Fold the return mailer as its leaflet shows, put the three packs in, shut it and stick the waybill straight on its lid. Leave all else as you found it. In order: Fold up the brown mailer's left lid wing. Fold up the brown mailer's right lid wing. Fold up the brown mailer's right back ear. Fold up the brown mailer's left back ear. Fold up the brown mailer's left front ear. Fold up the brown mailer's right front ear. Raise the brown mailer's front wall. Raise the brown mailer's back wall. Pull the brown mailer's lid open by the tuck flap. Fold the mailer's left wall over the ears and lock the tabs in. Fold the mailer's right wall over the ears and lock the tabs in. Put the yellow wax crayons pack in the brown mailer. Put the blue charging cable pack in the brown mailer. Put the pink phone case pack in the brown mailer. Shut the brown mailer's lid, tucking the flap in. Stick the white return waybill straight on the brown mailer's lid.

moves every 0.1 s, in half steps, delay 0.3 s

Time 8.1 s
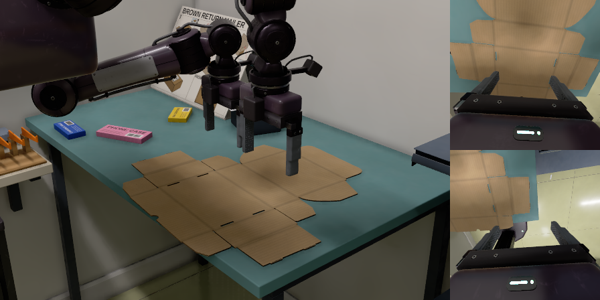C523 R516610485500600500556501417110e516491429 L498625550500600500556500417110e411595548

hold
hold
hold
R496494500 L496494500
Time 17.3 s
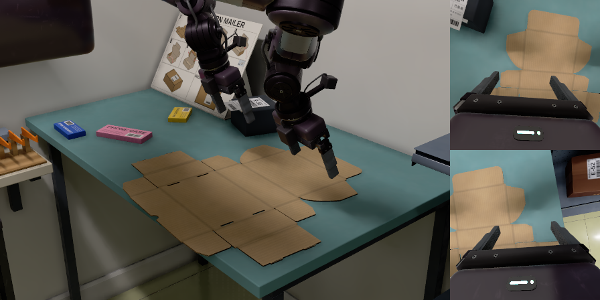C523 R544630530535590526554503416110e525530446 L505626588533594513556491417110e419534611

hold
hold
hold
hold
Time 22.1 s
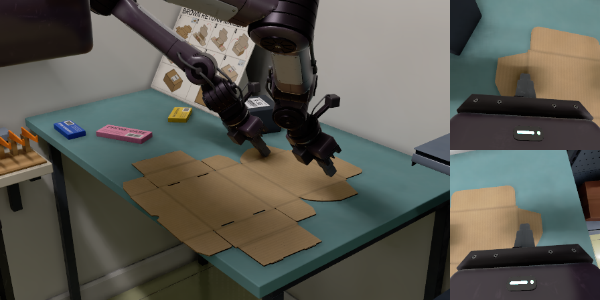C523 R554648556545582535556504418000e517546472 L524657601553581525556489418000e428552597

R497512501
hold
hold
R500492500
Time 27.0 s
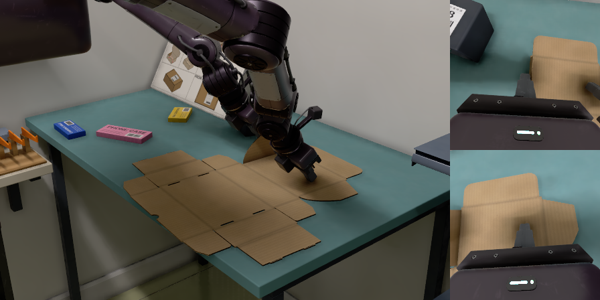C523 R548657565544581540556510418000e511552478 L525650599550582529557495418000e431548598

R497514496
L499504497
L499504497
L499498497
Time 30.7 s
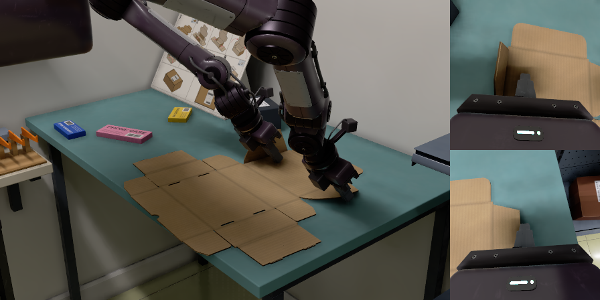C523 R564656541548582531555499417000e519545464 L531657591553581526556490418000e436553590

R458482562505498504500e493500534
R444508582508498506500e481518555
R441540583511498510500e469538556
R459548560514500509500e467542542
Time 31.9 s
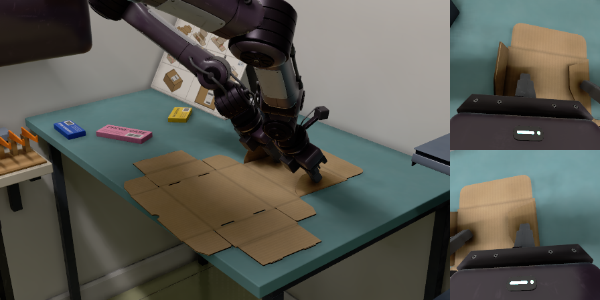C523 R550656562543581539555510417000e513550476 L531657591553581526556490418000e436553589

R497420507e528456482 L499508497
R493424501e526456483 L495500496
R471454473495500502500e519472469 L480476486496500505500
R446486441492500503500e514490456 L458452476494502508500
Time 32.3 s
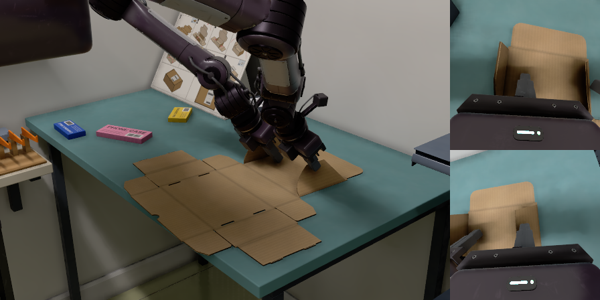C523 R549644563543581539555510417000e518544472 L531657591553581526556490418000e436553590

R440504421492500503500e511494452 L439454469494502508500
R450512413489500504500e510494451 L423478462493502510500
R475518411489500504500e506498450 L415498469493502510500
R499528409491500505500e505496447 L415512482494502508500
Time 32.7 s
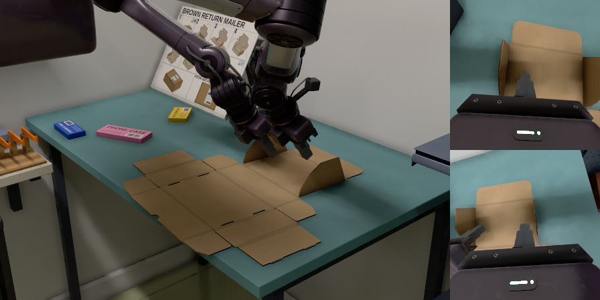C523 R542639555541584536555508417000e521540465 L526651588549584523556490418000e432550596

R516532410490498507500e503492451 L417524499493502510500
R523536414490498507500e500498458 L424532511493502510500
R518548424491500505500e497506474 L454536509
R509558438492500503500 L483534503
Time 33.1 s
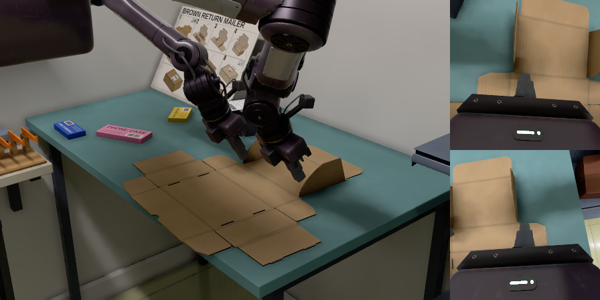C523 R538644535539587530555504417000e523539453 L507651582544588518556489418000e423548604

R505550465495500502500 L498518499
R501538487 L498514499
R501518503
L498514499499502502500
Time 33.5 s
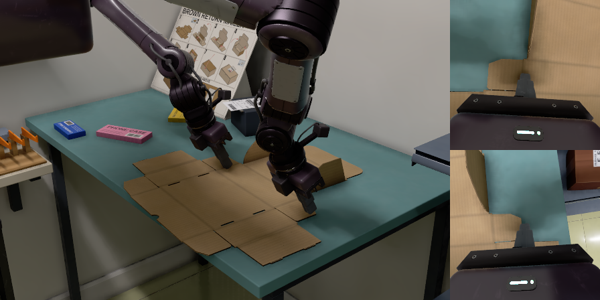C523 R541656519535591524556500417000e522541446 L499657584541590516555489417000e417549606

hold
hold
R496502509
R493502514
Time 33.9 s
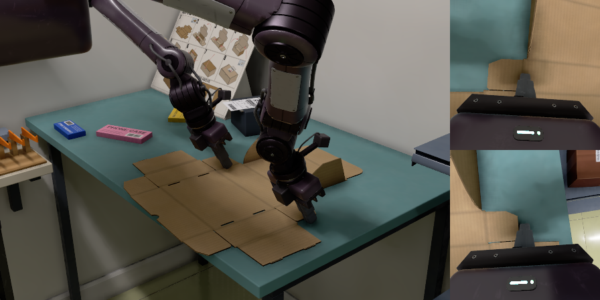C523 R541658519535591523556500417000e522542447 L499657584541590516555490417000e418549606

R492500518
R492498516
R496490509
R495476511
R490456517e509478500
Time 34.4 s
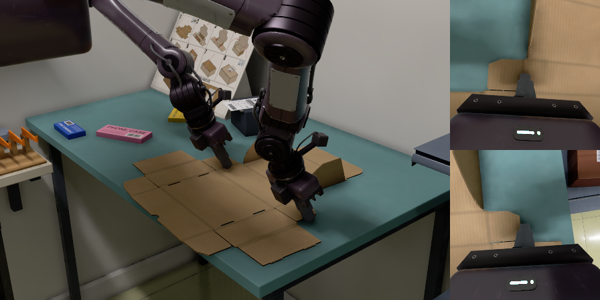C523 R541658520535591523555499417000e521542448 L499657584541590516555490417000e418549606

R488450521
R498496504
R512546484
R504544491
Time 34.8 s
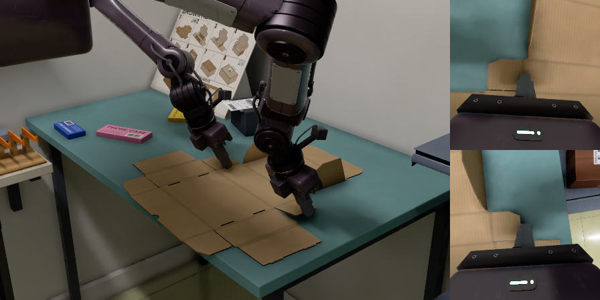C523 R540651522536591523555499417000e523539447 L499657584541590516555490417000e418549606

R493510510
R487474518
R484448524e508478502
R478442534e508476511
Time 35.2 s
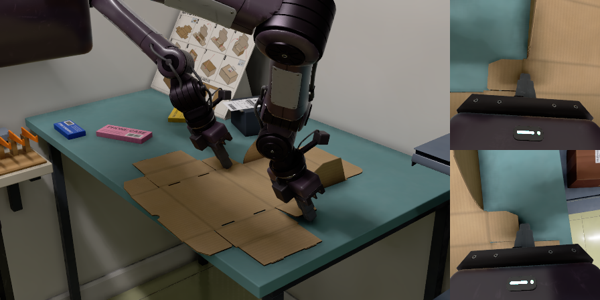C523 R541657520535591523556500417000e522542447 L499657584541590516555490417000e417549606

R471454544e504490520
R456484566504498502500e497510543
R442516586508498506500e489530566
R447538581512500508500e484538559
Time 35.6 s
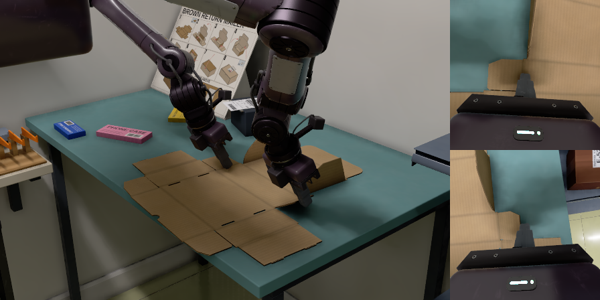C523 R539648524536591523555499417000e523538448 L499657584541590516555490417000e418549606

R461554559512502508500
R476544537508500506500
R489526515
R496512503
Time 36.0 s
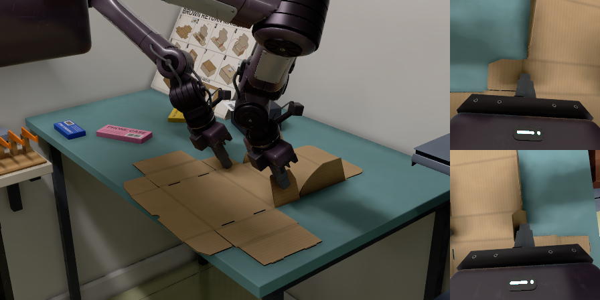C523 R527651541532590529556507417000e520545460 L499657584541590516555489417000e418549606

R498504499
hold
R498498499
R496466505
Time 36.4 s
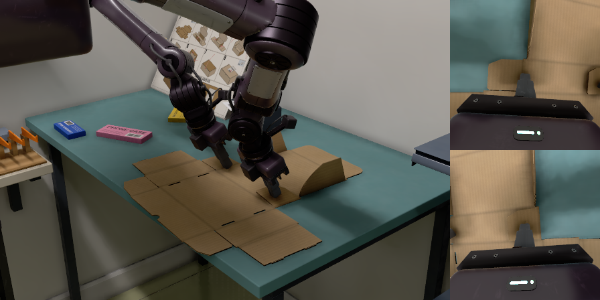C523 R525656544530590531555510417000e519548462 L499657584541590516555490417000e418549606

R493430510e515468492
R492412512e517460492 L498508499
R493424510e513468495 L496500503
R494484508e501496507 L488482516503500504500
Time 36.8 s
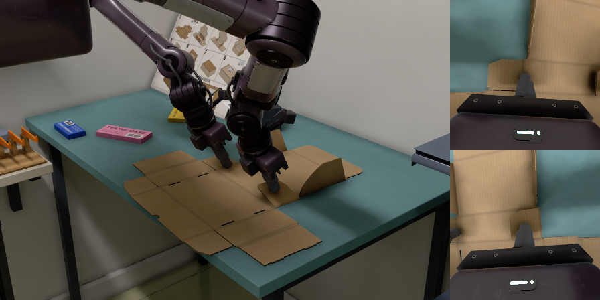C523 R524648546530590531556510418000e520544461 L499657584541590516555490417000e417549606

R493548506e488524521 L475466535507500503500
R491576505e480538528 L465476550507500503500
R493574506e477538529 L456498561508500506500
R495560502e480530524 L454508565508498506500
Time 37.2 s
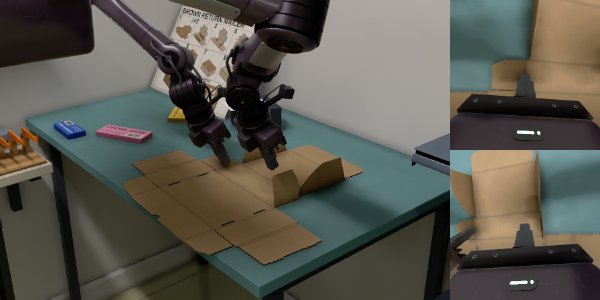C523 R523642548530590531555510417000e522541460 L498655587539590517555492417000e417548607

R498542499 L459510558507498503500
R499520497 L475520535504500502500
L491528509
L501520498
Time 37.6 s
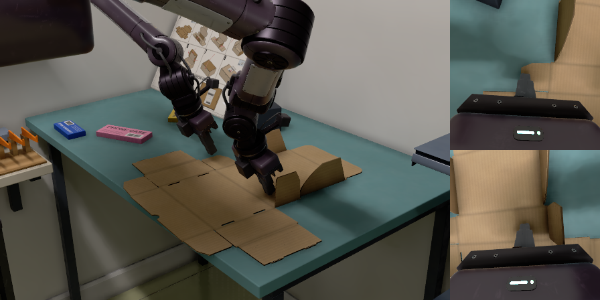C523 R522657549530590531555510417000e517549466 L487654602536591523556499417000e408543612

L503506499
hold
hold
L505504494
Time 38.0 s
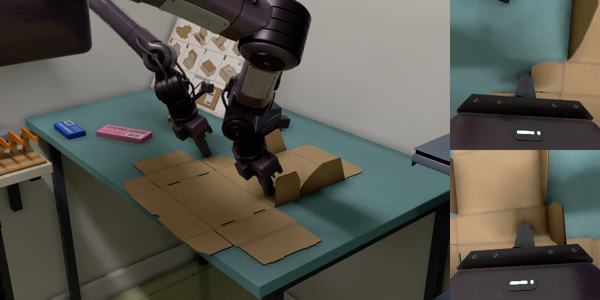C523 R522657549531590532555510417000e517549466 L486658603535591523556500417000e408544611

L509502486500498500500
L509502485e516502494
L511500485
L510490487
L508478488
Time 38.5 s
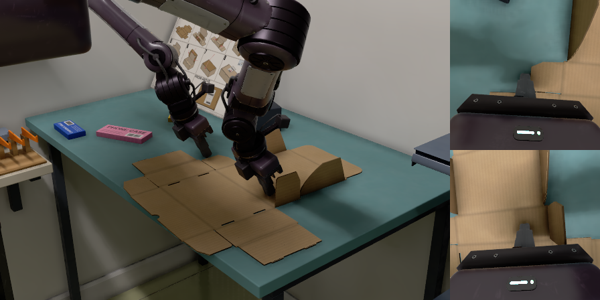C523 R522657549531590531555510417000e517549466 L486658602535591524557500418000e409545611

L513456482
L515450478
L504496495
L491548515e503516493
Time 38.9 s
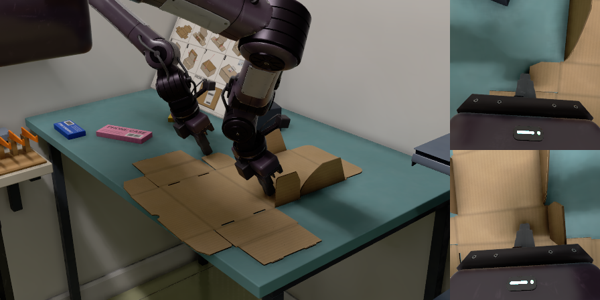C523 R522657549531590531555510417000e517549466 L486655602534591524557501418000e409544611

L495544506
L508508488
L511474481
L514448475
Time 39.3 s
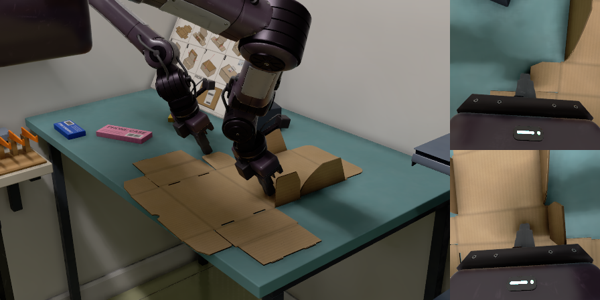C523 R522657549530590531555510417000e517549466 L486657602535591524556500417000e409544611

L521442465
L528454454e523488498
L545484433497500496500e544508481
L559516413492502494500e556528466
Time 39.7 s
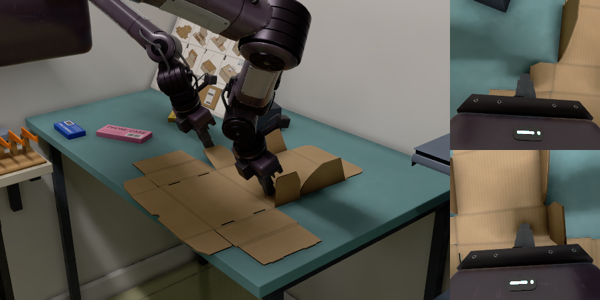C523 R522657549531590531555510417000e517549466 L489649599535591524557500418000e409541612

L553538419488500492500
L542550438488500492500
L524540463492500494500
L509526485
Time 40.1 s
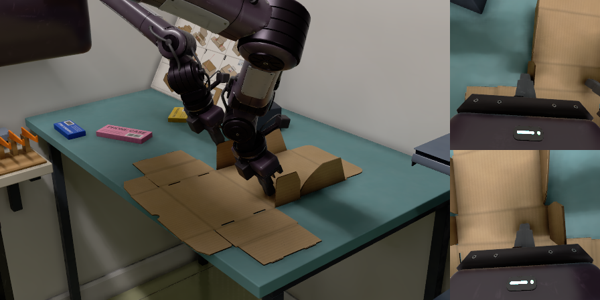C523 R522657549530590532555510417000e517549466 L499650583538590519556494418000e419546607

L502512496
L501504498
hold
L501498498
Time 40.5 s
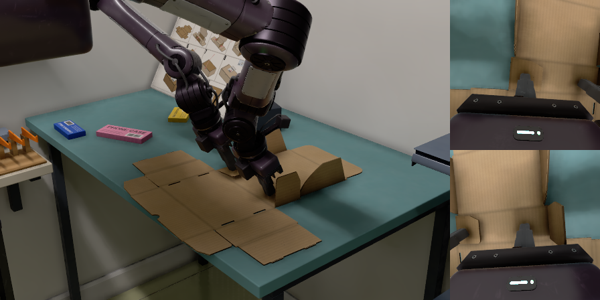C523 R522657549530590531555510417000e517549466 L502656578540590516556490418000e421550603

L503468493e503484508
L508430488e500468518
R497510496 L507410490e497466521
R494500493 L499416488e494470517
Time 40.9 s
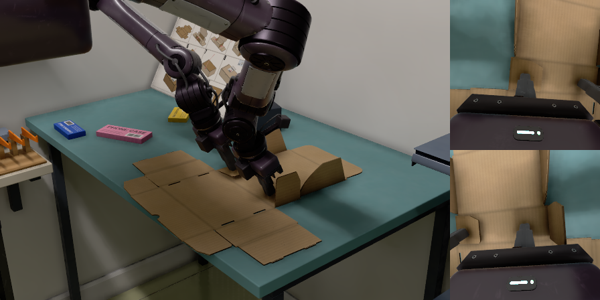C523 R522657549530590531555510417000e517549466 L503653578540590516556490418000e421549604

R478474481497500505500 L463454480500500504500e484484515
R456450462494498508500 L423492471498500510500e472498513
R438456444494498508500 L403510472498500510500e463504513
R426482432493498510500 L398514481499500511500e460502514
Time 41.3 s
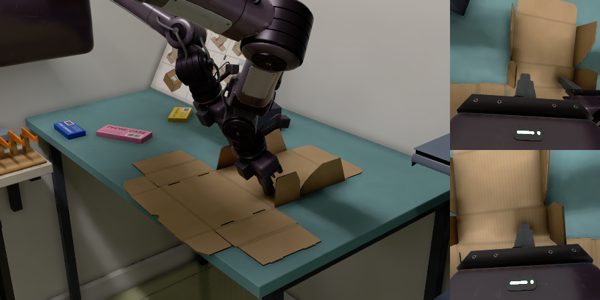C523 R521655547529591530555510417000e518548464 L501638575539591516556490418000e419543608

R427502426493498510500 L400520493499502511500e456500515
R432510424493500510500 L404522502498502510500e448498516
R435516421493500510500 L403524505497500512500e448494516
R435518421493498510500 L404524508499500513500
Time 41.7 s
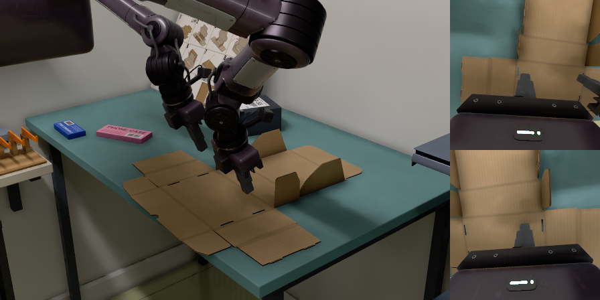C523 R506650533522594526556510418000e520546455 L479640571532594515556494418000e409543612

R436520419493498510500e495504463 L405526510499500511500
R441522424494498508500e496504467 L405530510498500510500
R464526454497498505500e492510483 L417542507498500510500
R487532485e495512502 L435554507499502511500
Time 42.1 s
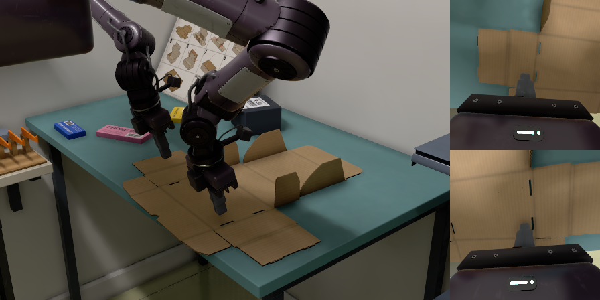C523 R491654516514597521556510418000e519547445 L458646572524596513557497418000e396541615

R501522498 L463552505
L490538502
L501518498
hold
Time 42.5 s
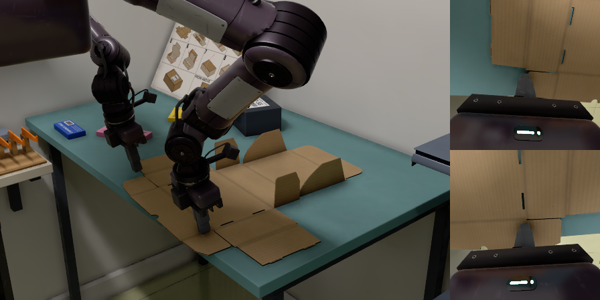C523 R487658510512597520556511418000e519548443 L443656574518598512556500417000e391543615

L503504499
hold
L504504497
L507504494
L510504489
L512502488
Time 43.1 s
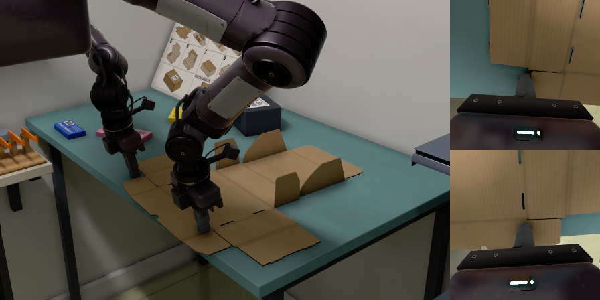C523 R487658510511597520556510418000e519548443 L443658574517598512556501417000e391544614

L513500486
L509492491
L510478489
L515456483e502486505
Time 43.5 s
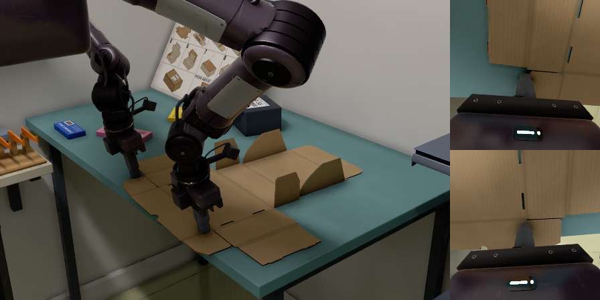C523 R487658510511597520557510418000e519548443 L444658573516598513556501417000e392545614

L516450479e504484506
L504496497e496492503
L490546517
L497542507
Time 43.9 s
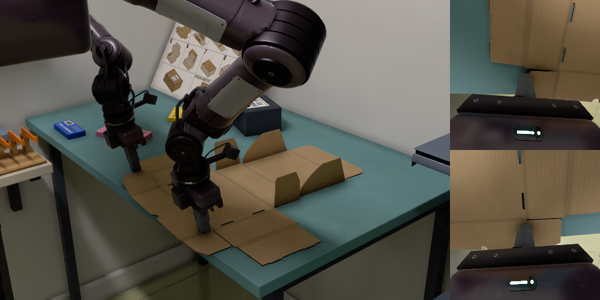C523 R487658510511597520556510418000e519548443 L445652572516598513556501417000e392543615

L507508490
L513472482
L516448476
L522442466
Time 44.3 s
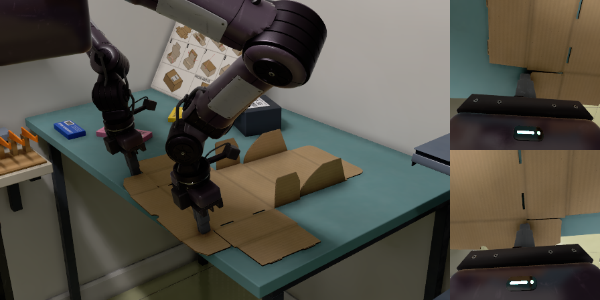C523 R487658510511597520556510418000e519548443 L444658573517598512556501417000e392544614

L529452456e536500499
L545482433495500497500
L559514413492500494500
L553536421488500492500
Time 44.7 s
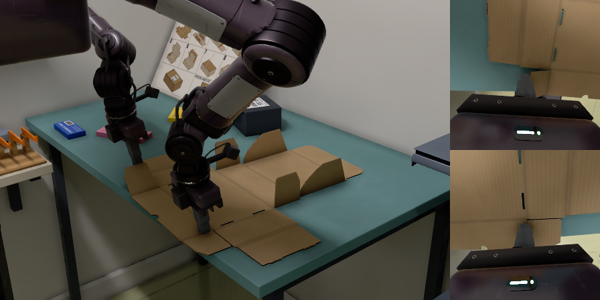C523 R487658510511597520556510418000e519548443 L447648569517598513556501417000e393543615

L540554439486500491500e532534473
L526554464
L511530485
L500512496499500497500
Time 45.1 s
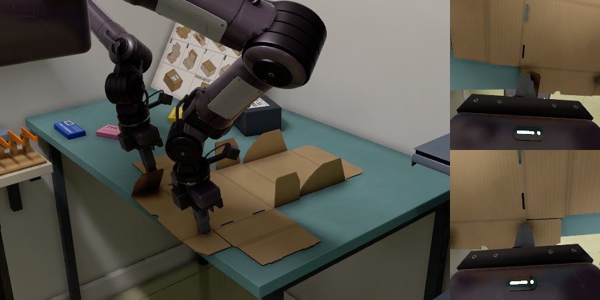C523 R487658510511597520556511418000e519548443 L459653551521598504556491417000e407552608

L499506497
hold
L499500497
L502468492
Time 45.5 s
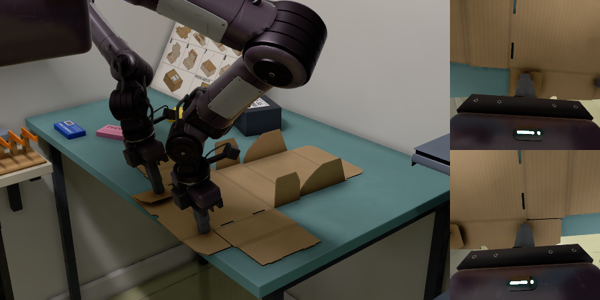C523 R487658510511597520556510418000e519548443 L460656550523597503556489418000e408553607

R500514500 L506430487e505482509
R500508500 L507412490e513476510
R504500497 L506422492e514482507
R512484484497502496500 L504484491e511500496
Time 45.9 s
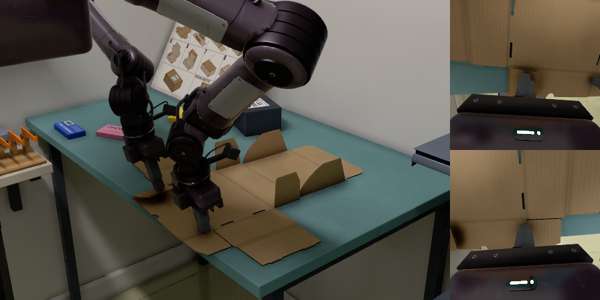C523 R487658510511597520556511418000e519548443 L461652549523597503555489417000e407553607

R523468465494502495500 L504548491e507518486
R532476451492500494500 L502576492e507526481
R537496440492500494500 L502576492e509526480
R539508436494500495500 L500562496e508520484
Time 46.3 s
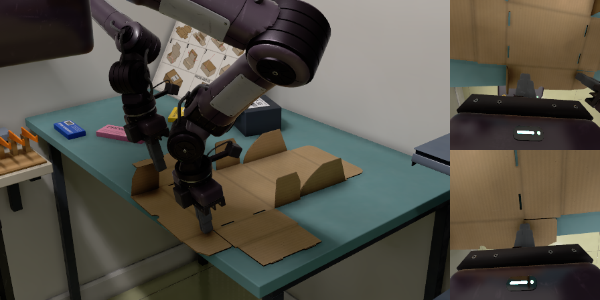C523 R490654506513598518556507417000e519545440 L463645547523597503556489418000e410552607

R537514440494500495500 L498542499
R523522465 L498520499
R508528488
R502518501
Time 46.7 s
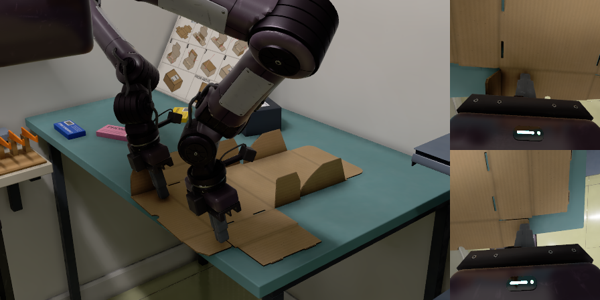C523 R497654494517598513556501417000e519541433 L463658546523597503555490417000e411556604

R499506502
hold
hold
R495502506
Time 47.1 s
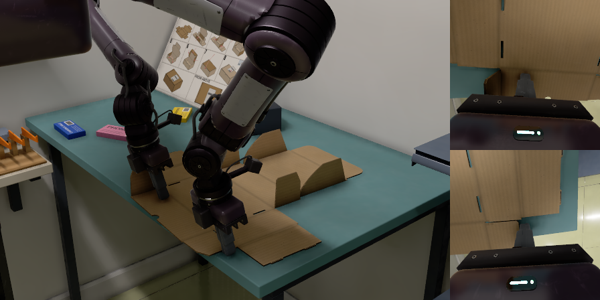C523 R499658491518598512556500417000e519541431 L463658546523597503555490417000e411556604

R490502511
R490502513
R490498513
R492490512
R493476510
R488456516e506484501
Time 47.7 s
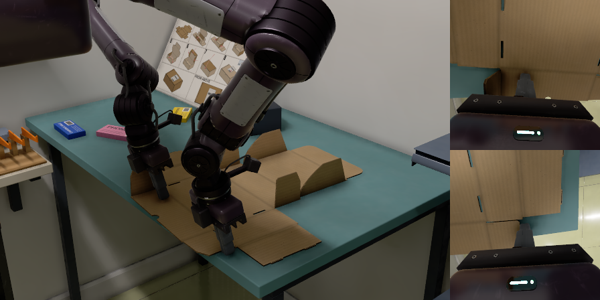C523 R498658492518598511556499417000e519542432 L463658546523597504555490417000e411556604

R486452520
R498496504
R511546485
R505542494
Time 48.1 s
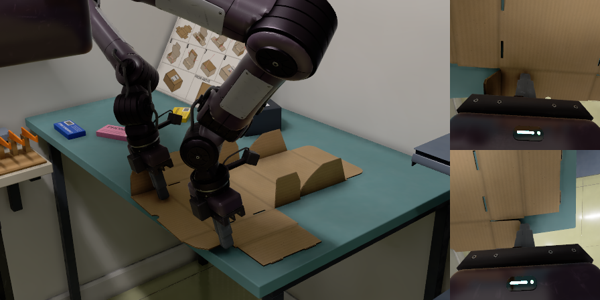C523 R498653493518598511556498417000e519540431 L463658546523597504555490417000e411556604

R491510509
R487474518
R483448523e507486508
R476442533e509488518
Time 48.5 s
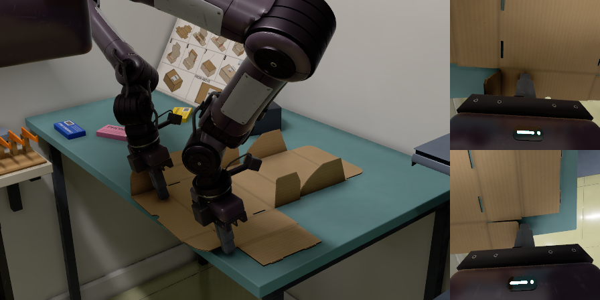C523 R499658492518598512556500417000e519542431 L463658546523597503555490417000e411556604

R469452543e507500532
R453484566505500504500e505522555
R440518585508500506500e497544578
R446538578510500507500e490544564
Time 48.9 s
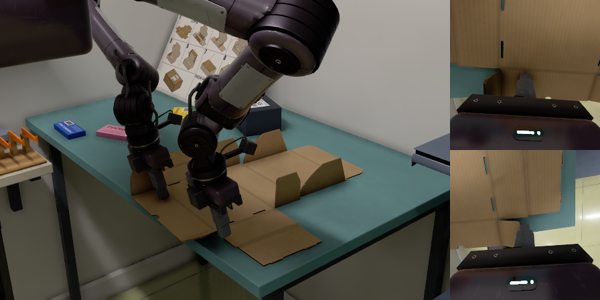C523 R496648496518598511556499417000e520540434 L463658546523597504555490417000e411556604

R459550558512500508500e486536540
R476548537510500507500
R491528515505500503500
R496512503
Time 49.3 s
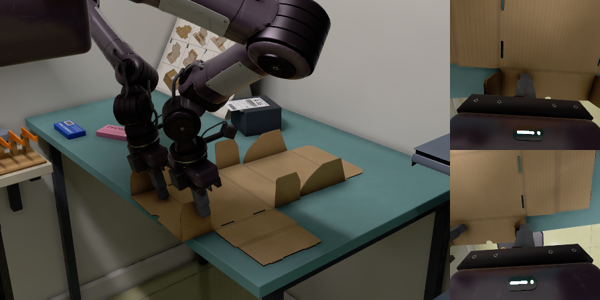C523 R484651513514598517556506417000e518549448 L463658546523597503555489417000e411556604

hold
hold
R498498499500496500500
R494468504497484496500
